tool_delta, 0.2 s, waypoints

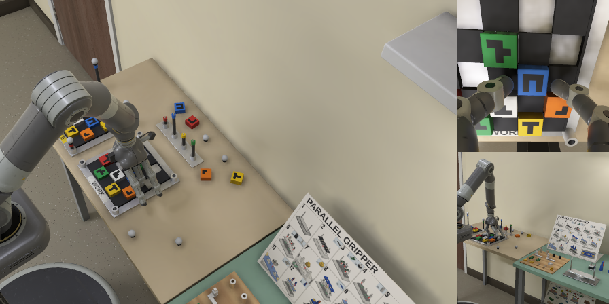R -247 1434 989, 2 100 -3, 60 -4 -80, 46, tips 0 -37 176, 30 118 163, 0 33 178, -30 119 162. Base. Camera 1476, 4 79 61, 100 -5 0

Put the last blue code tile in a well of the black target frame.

R500500499500500500503t500499500i500506495m500502500r500504497
